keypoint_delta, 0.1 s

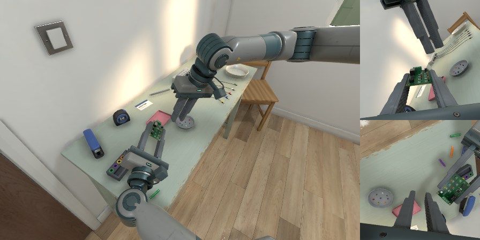R 5 413 447, -33 94 6, -86 -28 -43, 22. L -71 436 406, 11 0 99, 80 60 -9, 44. Camera 1390, 2 69 72, 100 -3 0

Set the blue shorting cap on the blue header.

R517513525499501483506501521 L501500500495490501504511500
